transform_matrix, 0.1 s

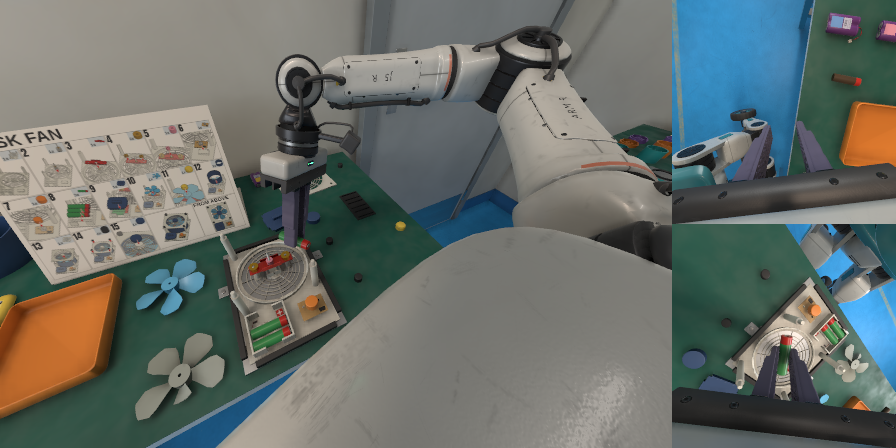R 400 -187 109, -12 27 -96, -37 88 30, 17. L 316 327 134, -1 1 -100, 100 1 -1, 40. Base. Head -42 46. Camera 130 -54 444, 52 -46 -72, -67 -74 0
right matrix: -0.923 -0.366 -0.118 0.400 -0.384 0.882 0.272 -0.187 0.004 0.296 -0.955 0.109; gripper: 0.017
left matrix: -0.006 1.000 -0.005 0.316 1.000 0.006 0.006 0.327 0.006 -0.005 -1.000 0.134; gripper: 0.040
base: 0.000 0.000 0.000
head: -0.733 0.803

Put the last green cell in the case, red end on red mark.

right matrix: -0.778 -0.589 -0.218 0.383 -0.628 0.733 0.262 -0.151 0.005 0.341 -0.940 0.109; gripper: 0.000
left matrix: -0.006 1.000 -0.005 0.316 1.000 0.006 0.005 0.327 0.005 -0.005 -1.000 0.135
